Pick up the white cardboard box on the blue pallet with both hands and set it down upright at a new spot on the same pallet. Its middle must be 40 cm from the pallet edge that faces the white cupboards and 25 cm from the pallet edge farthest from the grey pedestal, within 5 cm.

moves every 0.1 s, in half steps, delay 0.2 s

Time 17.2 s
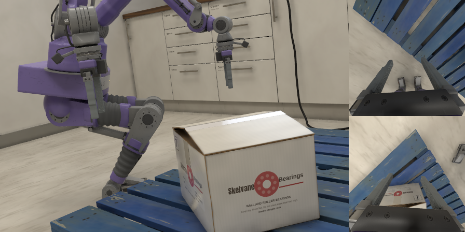C511 R443546526500600500504500600080e441414590 L551558673500600500496500400080e481431704

hold
R511500498497498499500 L496500491
R528500496494494499500 L489500476497498499500
R550500492491488497500 L480502458493496500500
R569500489490482495500 L474502441490496499460
R585502488486478493500 L468502428490494499460
R597502485483476492500 L463504417490492499460
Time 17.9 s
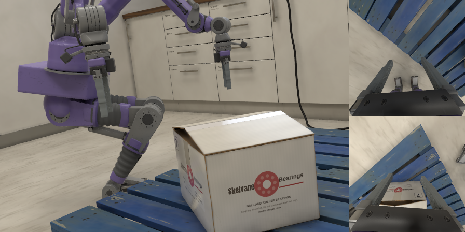C511 R453546524502600494495506600080e444414592 L547559665500600495499495400080e480430702

R602500484481476493500 L461504413487492499460
R605500485480476491500 L460502412487494499460
R605500485480474491500 L461502413487494499460
R605500485480474491500 L461504413487492499469
R605500485482474490500 L460504412488492500500
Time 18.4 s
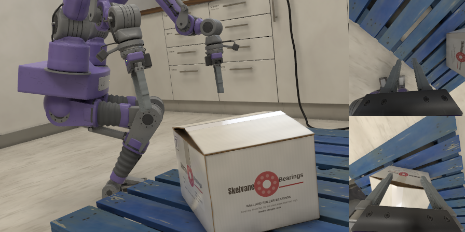C511 R481546520512597479473524593080e451416596 L537559641502599485505485401017e477430694

R603500486483474492500 L461502411488494500500
R603500486481474493500 L463502412487494499500
R605500485480474491500 L461502413486494500500
R605498485482476490500 L461502413486494500500
R603498486482476490500 L461502413487492499500
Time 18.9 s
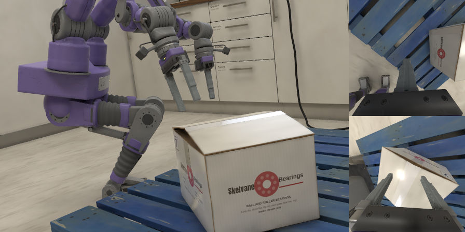C511 R509546516525591467454541578080e459421597 L526560617504596474512474404000e474432686

R597500488483476492500 L462502420489492498500
R586500490484478494500 L468502428490494499500
R568498492487484494500 L475502442491496501500
R549498495490488495500 L482500457493498500500
R529500498495492496500 L489500476
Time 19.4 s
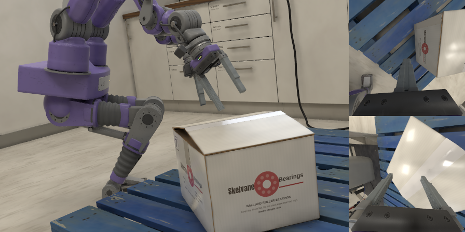C511 R534546512538584461443555561080e465428596 L517561596507593465517464408000e470435678

L496500491
hold
hold
R500502500
R502512499
R503526501
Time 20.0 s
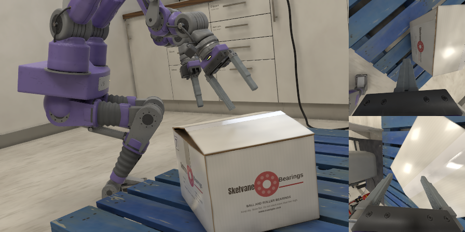C511 R538546512541582460441557557080e466429595 L515561593507593464517463409000e470436676

R506536501
R506538501
R503534501
R500528500
R502526499
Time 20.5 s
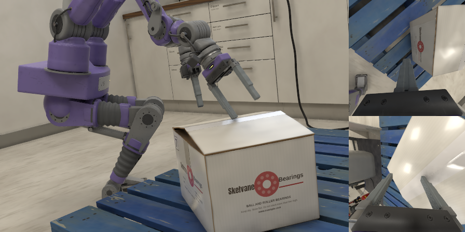C511 R539554512541582460442557558080e469435593 L515561593507593463517463409000e470436676

R501522497
R501516497
R500514500
R499512503
R498510508
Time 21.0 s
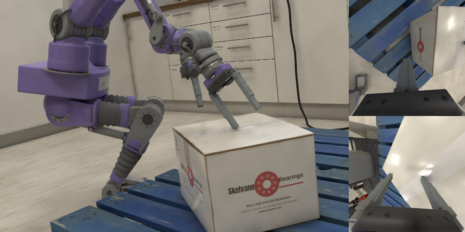C511 R539559512541582460441557558080e471438591 L515561593507593463517463409000e470436676

R495510525 L500500500500498500500
R492510546
R490510561
R488510567
R486510571
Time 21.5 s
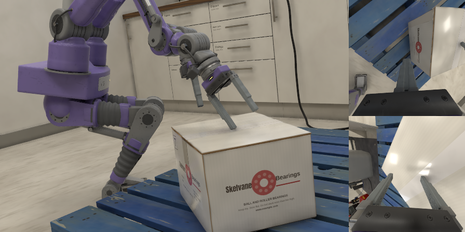C511 R537560518541582459441558557078e471436594 L515561593507593463518463409000e470436676

R487510568
R489510557
R494506542
R496492524
R499478510
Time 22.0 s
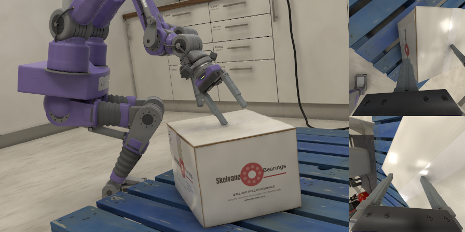C511 R534560534541582459441557557078e471431601 L515561593507593463518463409000e470436676

R502480503
R501492502
hold
hold
R500484500499492503500
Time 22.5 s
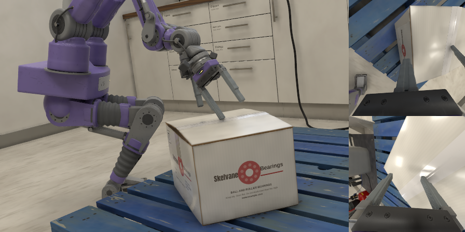C511 R533557536541582460441557557080e470428602 L515561593507593464518463409000e470436676

R502468496500482504500
R500456478503472508500 L502500499
R498452456502466511500
R500470433501460513500 L501500497
R501492416503454515500 L501500497
